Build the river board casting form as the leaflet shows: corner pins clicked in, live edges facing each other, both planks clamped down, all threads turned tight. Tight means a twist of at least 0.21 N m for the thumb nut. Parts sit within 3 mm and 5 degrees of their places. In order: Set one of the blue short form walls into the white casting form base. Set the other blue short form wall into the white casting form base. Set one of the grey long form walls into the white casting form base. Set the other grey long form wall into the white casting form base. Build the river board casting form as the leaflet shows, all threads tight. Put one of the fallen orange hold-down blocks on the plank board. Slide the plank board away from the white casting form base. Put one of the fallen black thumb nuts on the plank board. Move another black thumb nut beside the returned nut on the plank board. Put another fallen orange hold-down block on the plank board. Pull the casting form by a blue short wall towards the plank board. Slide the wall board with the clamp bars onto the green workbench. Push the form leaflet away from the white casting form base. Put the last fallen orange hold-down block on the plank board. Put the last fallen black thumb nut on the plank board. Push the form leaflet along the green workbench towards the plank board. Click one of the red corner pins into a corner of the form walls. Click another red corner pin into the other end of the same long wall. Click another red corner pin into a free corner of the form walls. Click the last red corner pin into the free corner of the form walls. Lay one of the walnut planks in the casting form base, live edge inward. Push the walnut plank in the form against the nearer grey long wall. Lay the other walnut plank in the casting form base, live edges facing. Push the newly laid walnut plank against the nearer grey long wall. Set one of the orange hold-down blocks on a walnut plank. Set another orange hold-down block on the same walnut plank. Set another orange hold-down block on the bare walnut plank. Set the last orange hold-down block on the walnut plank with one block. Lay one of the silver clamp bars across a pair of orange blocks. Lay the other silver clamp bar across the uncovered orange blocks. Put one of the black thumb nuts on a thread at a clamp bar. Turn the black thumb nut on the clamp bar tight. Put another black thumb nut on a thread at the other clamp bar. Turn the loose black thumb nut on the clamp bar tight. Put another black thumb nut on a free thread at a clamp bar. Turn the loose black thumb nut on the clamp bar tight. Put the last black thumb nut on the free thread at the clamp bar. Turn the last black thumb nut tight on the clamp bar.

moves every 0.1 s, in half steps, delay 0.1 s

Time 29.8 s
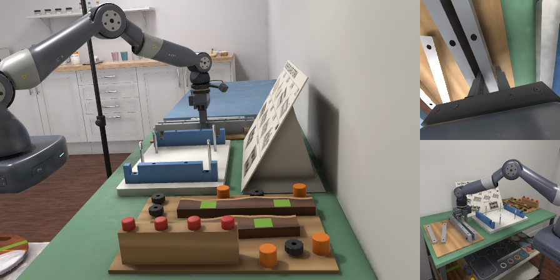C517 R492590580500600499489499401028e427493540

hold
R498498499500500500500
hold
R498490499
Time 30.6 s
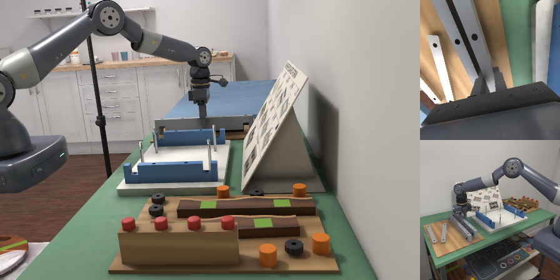C517 R492584580500600499490499400020e426491539

R502428461500480500500
R506440445500470500500
R506456437500466500500
R507468434500464500500
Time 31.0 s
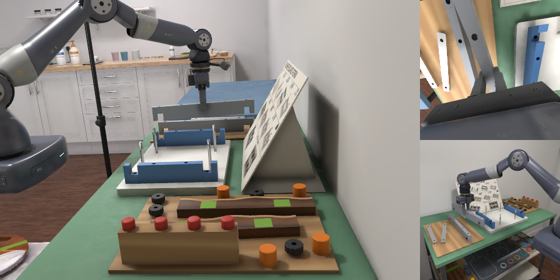C517 R493570571500600500508500400020e424482534

R506476436500462500500
R506482433500462500500
R506484431500464500500
R506484433500464500500
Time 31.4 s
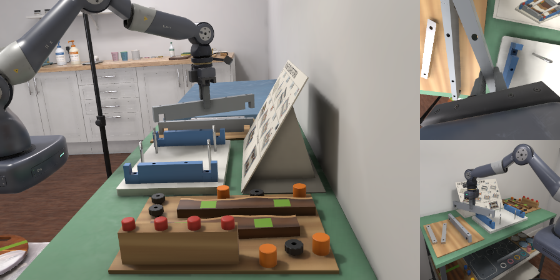C517 R495566556500600500536500407020e423476526

R506484433500462500500
R506484436500462500500
R507484434500464500500
R506486433500464500500
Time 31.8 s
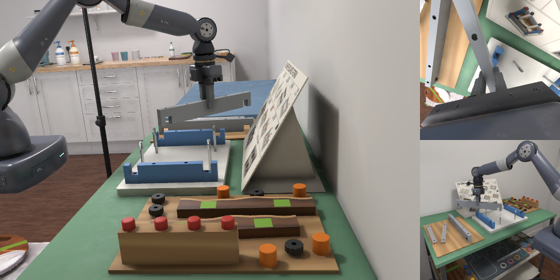C517 R497563542499600500561501421020e423472518

R506484433499464497500
R506482433499464497500
R506484433500462500500
R507484434500462500500
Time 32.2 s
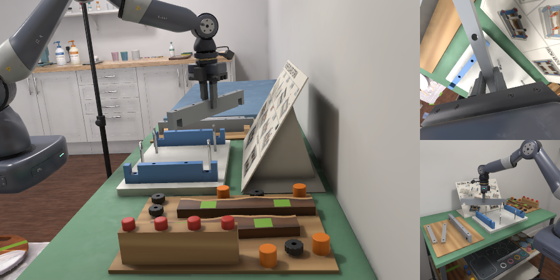C517 R499561528500600500581500441020e422469511

R507484434500462500500
R506486433500464500500
R506490433500462500500
R506500437500464500500
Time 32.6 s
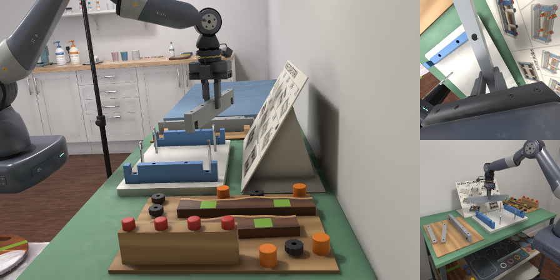C517 R501558513500600500594501467020e422468504

R505514444498470499500
R503524459498478499500
R499524479500488500500
R499518493
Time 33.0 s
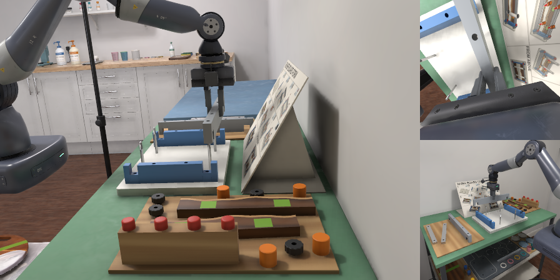C517 R502562503499600500599501487020e424469499

R499510497
hold
hold
hold
R489498499
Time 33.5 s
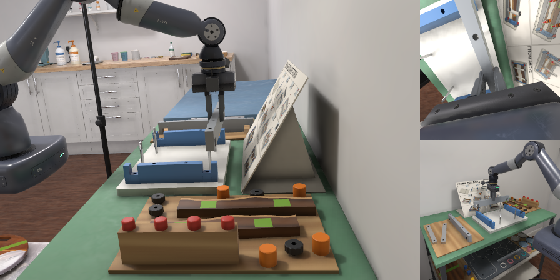C517 R502565502499600500599501488019e425470499

R482498500500498500500
R479496501
R481498501
R489502499
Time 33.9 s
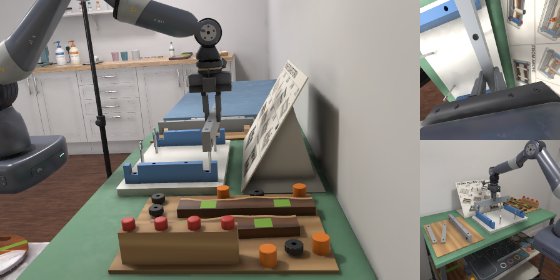C517 R499565503499600500599501488019e423469499

R496506498
R500512496504500502500
R501516494506500505500
R501518494
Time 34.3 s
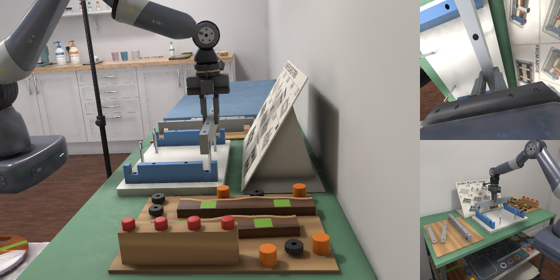C517 R498567503499600501599501489019e424469499

R501520494
R500516496494500495500
R499512497491500491500
R499510497
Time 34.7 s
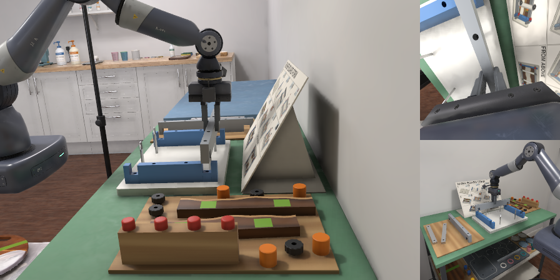C517 R498572503497600502599503489019e426471498

R500512496
R500508496
R500502496
hold
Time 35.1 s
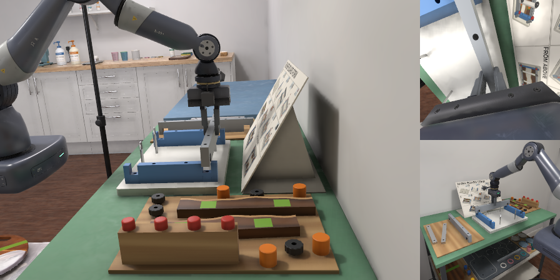C517 R498574503499600500599501489019e426471499

R500498496
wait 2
R500512496
R500524496
R500524496
